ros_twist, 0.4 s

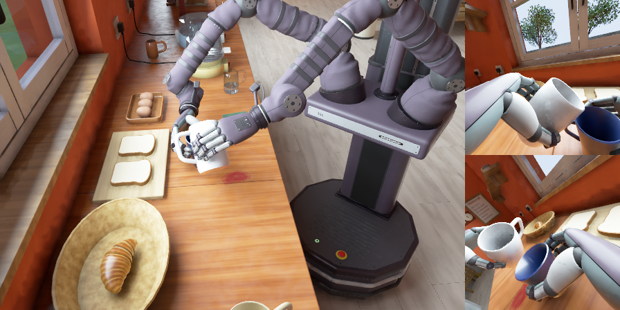R 646 -312 72, 19 94 -27, 98 -20 0, 72, tips 15 -1 140, 21 87 140, 4 86 140, -13 85 136, -27 85 121. L 697 -220 134, 25 -53 -81, -91 14 -38, 80, tips 16 4 140, 21 -90 141, 4 -91 141, -13 -91 136, -27 -88 120. Camera 1264 355 737, -59 -52 -62, -65 76 -2

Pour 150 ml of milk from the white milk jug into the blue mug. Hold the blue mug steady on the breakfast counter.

right_twist: {linear: {x: 0.000, y: 0.000, z: 0.000}, angular: {x: 0.00, y: 0.00, z: 0.00}}
right_gripper: {position: 0.057}
right_thumb: {thumb_x: 0.000, thumb_y: 0.000, thumb_z: 0.000}
right_index: {index_x: 0.000, index_y: 0.000, index_z: 0.000}
right_middle: {middle_x: 0.000, middle_y: 0.000, middle_z: 0.000}
right_ring: {ring_x: 0.000, ring_y: 0.000, ring_z: 0.000}
right_little: {little_x: 0.000, little_y: 0.000, little_z: 0.000}
left_twist: {linear: {x: -0.018, y: -0.037, z: 0.008}, angular: {x: 0.50, y: -0.25, z: -0.04}}
left_gripper: {position: 0.065}
left_thumb: {thumb_x: 0.000, thumb_y: 0.000, thumb_z: 0.000}
left_index: {index_x: 0.000, index_y: 0.000, index_z: 0.000}
left_middle: {middle_x: 0.000, middle_y: 0.000, middle_z: 0.000}
left_ring: {ring_x: 0.000, ring_y: 0.000, ring_z: 0.000}
left_little: {little_x: 0.000, little_y: 0.000, little_z: 0.000}
